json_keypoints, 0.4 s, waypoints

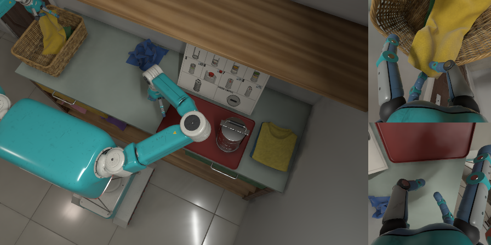R 414 -245 148, 1 -1 -100, -64 77 -1, 29, tips 0 -21 123, 96 0 109, 0 21 123, -96 0 109. L 600 494 194, 32 0 -95, -95 -5 -32, 0, tips 0 7 120, 76 0 122, 0 -3 120, -76 0 122. Base. Camera -44 -583 1330, 31 14 -94, 40 -92 0
{"right": {"points": [413.3, -244.4, 268.4, 429.7, -263.8, 148.7, 398.6, -226.4, 148.2], "thumb": [0.0, -20.9, 123.1], "index": [96.0, 0.0, 108.8], "middle": [0.0, 21.1, 123.1], "ring": [-95.9, 0.0, 108.9]}, "left": {"points": [561.4, 494.0, 307.5, 590.6, 494.0, 190.7, 609.5, 495.0, 197.2], "thumb": [0.0, 7.3, 120.5], "index": [75.7, 0.0, 121.7], "middle": [0.0, -3.5, 119.7], "ring": [-75.6, 0.0, 122.0]}, "base": [0.0, 0.0, 0.000]}

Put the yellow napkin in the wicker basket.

{"right": {"points": [413.2, -244.3, 268.5, 429.5, -263.7, 148.7, 398.5, -226.3, 148.3], "thumb": [0.0, -20.9, 122.6], "index": [95.8, 0.0, 109.3], "middle": [0.0, 21.9, 122.8], "ring": [-96.4, 0.0, 108.7]}, "left": {"points": [603.9, 480.2, 268.7, 639.6, 479.3, 153.7, 657.9, 482.6, 161.1], "thumb": [0.0, -13.0, 104.8], "index": [75.6, 0.0, 121.8], "middle": [0.0, 24.3, 93.4], "ring": [-75.5, 0.0, 122.0]}}
